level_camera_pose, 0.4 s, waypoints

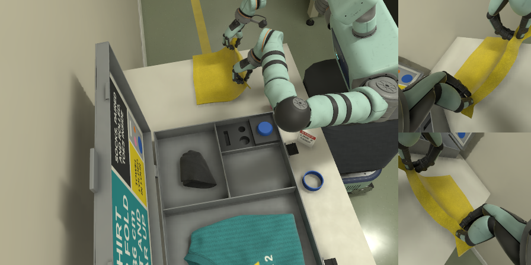R 66 943 928, 13 99 4, -95 13 -28, 3, tips 14 33 103, 17 48 104, 4 50 104. L 90 941 761, 14 99 0, 99 -14 1, 1, tips 14 -34 103, 17 -47 105, 3 -46 104. Base. Camera 1024, -6 86 50, 100 7 0
R516736482513599504405513472003t500500500i500500500m500500500 L523735440514599500599486501001t500500500i500500500m500500500 B500500500

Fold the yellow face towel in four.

R515735482516599505405516472000t500513495i500491497m500495498 L521735440516599501599484501000t502485494i500512495m500504498
